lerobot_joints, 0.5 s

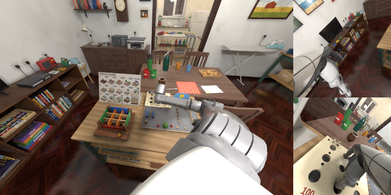R joints 7 59 -23 96 21 -71 81, 558 -605 66, 0 0 -100, 62 -79 1, 49, tips 11 6 134, 17 95 136, 7 47 71, -11 38 69. L joints 119 129 -87 132 -86 84 -137, 353 418 492, -1 0 -100, -97 -26 1, 104, tips 9 10 133, 25 -112 135, 6 -113 135, -11 -113 131. Torso joints 794. Base. Head -42 42. Camera 115 -56 719, 55 -50 -67, -67 -74 0
{"right_j1.pos": 7.2, "right_j2.pos": 59.4, "right_j3.pos": -22.6, "right_j4.pos": 96.0, "right_j5.pos": 20.6, "right_j6.pos": -70.7, "right_j7.pos": 80.5, "right_grip.pos": 48, "right_thumb_x.pos": 11.2, "right_thumb_y.pos": 5.5, "right_thumb_z.pos": 134.1, "right_index_x.pos": 16.5, "right_index_y.pos": 95.0, "right_index_z.pos": 136.0, "right_middle_x.pos": 6.7, "right_middle_y.pos": 46.9, "right_middle_z.pos": 71.3, "right_ring_x.pos": -11.3, "right_ring_y.pos": 38.2, "right_ring_z.pos": 68.7, "left_j1.pos": 119.2, "left_j2.pos": 128.6, "left_j3.pos": -87.2, "left_j4.pos": 132.5, "left_j5.pos": -85.6, "left_j6.pos": 84.3, "left_j7.pos": -137.2, "left_grip.pos": 100, "left_thumb_x.pos": 8.8, "left_thumb_y.pos": 9.9, "left_thumb_z.pos": 133.1, "left_index_x.pos": 24.9, "left_index_y.pos": -112.5, "left_index_z.pos": 134.8, "left_middle_x.pos": 6.5, "left_middle_y.pos": -112.6, "left_middle_z.pos": 135.3, "left_ring_x.pos": -11.4, "left_ring_y.pos": -113.2, "left_ring_z.pos": 131.3, "t1.pos": 793.6, "forward.pos": 0.0, "left.pos": 0.0, "turn_left.pos": 0.0, "pan.pos": -42.0, "tilt.pos": 42.1}

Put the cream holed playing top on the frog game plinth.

{"right_j1.pos": 8.0, "right_j2.pos": 64.2, "right_j3.pos": -19.7, "right_j4.pos": 103.2, "right_j5.pos": 25.8, "right_j6.pos": -77.2, "right_j7.pos": 80.4, "right_grip.pos": 33, "right_thumb_x.pos": 12.7, "right_thumb_y.pos": 32.6, "right_thumb_z.pos": 131.9, "right_index_x.pos": 17.8, "right_index_y.pos": 70.0, "right_index_z.pos": 134.1, "right_middle_x.pos": 6.6, "right_middle_y.pos": 46.9, "right_middle_z.pos": 71.2, "right_ring_x.pos": -11.2, "right_ring_y.pos": 39.1, "right_ring_z.pos": 67.9, "left_j1.pos": 119.1, "left_j2.pos": 128.7, "left_j3.pos": -87.3, "left_j4.pos": 132.6, "left_j5.pos": -85.7, "left_j6.pos": 84.2, "left_j7.pos": -137.3, "left_grip.pos": 100, "left_thumb_x.pos": 8.8, "left_thumb_y.pos": 9.9, "left_thumb_z.pos": 133.1, "left_index_x.pos": 24.9, "left_index_y.pos": -112.5, "left_index_z.pos": 134.8, "left_middle_x.pos": 6.5, "left_middle_y.pos": -112.5, "left_middle_z.pos": 135.3, "left_ring_x.pos": -11.4, "left_ring_y.pos": -113.2, "left_ring_z.pos": 131.3, "t1.pos": 794.2, "forward.pos": 0.0, "left.pos": 0.0, "turn_left.pos": 0.0, "pan.pos": -42.0, "tilt.pos": 42.1}
